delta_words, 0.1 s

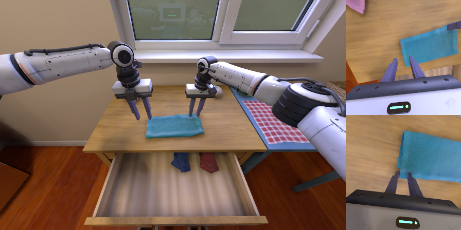R 115 448 459, -7 100 -1, -99 -7 -10, 31. L -128 378 369, 9 100 0, 100 -9 -1, 42. Base. Head 0 45. Camera 1285, 0 71 71, 100 0 0

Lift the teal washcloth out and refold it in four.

R down 2 close 6 L right 0 B500500500
